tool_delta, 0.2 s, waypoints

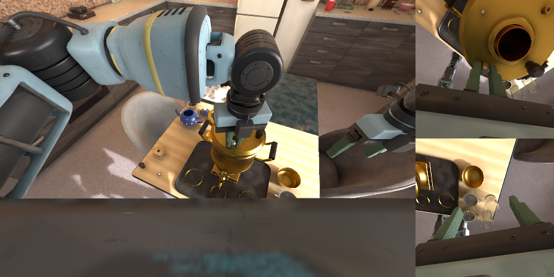R 383 322 185, 1 100 0, 100 -1 0, 88. L 70 312 213, 0 100 0, 99 0 10, 16. Base. Head 0 54. Camera 1375, 0 81 58, 100 0 0

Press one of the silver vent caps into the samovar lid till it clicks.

R500500500 L500500503500500500484 B500500500
